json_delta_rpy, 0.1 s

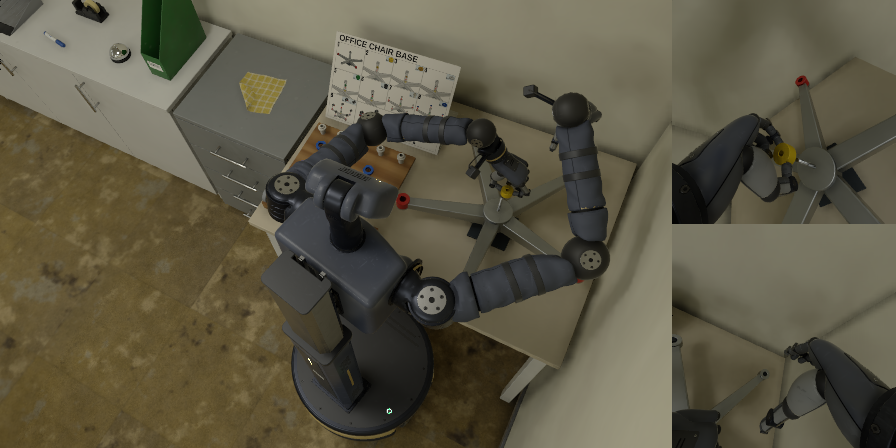R 620 -220 1150, 0 0 -100, 100 0 0, 96, tips 15 -12 123, 21 106 124, 4 106 125, -13 107 122, -28 104 102. L 500 -167 962, 0 0 -100, -23 97 0, 14, tips 18 -26 106, 17 -67 108, 6 -45 63, -10 -43 55, -22 -42 51. Base. Camera -302 -423 2300, 29 37 -88, 65 -76 -11

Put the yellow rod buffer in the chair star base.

{"left": {"position": {"x": -2.5, "y": 1.7, "z": -4.8}, "grip": 0.00}}
